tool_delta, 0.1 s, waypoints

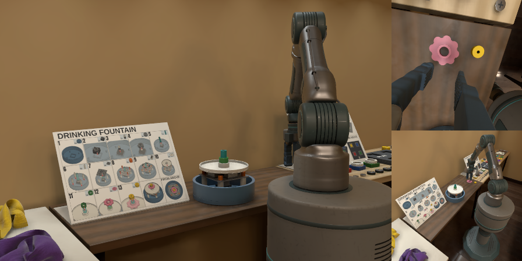R 403 402 1729, 2 100 -9, 39 -9 -92, 49. Base. Camera 470, 0 14 99, 100 1 0

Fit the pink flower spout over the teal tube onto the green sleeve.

R531483519501501500500 B500499500
